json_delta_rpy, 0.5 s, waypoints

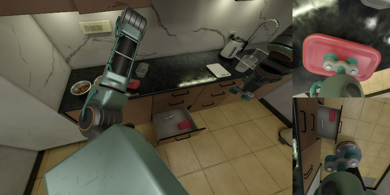R 556 1 1099, 0 0 -100, 0 -100 0, 40. L 368 605 820, 3 -5 -100, 50 -86 6, 0. Camera 97 57 1422, 38 45 -81, 77 -64 0

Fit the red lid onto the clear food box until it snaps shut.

{"right": {"position": {"x": -0.2, "y": -0.5, "z": 0.2}}, "left": {"position": {"x": 25.6, "y": 10.2, "z": 68.7}, "rotation": {"roll": 1.7, "pitch": -1.8, "yaw": -20.7}}}
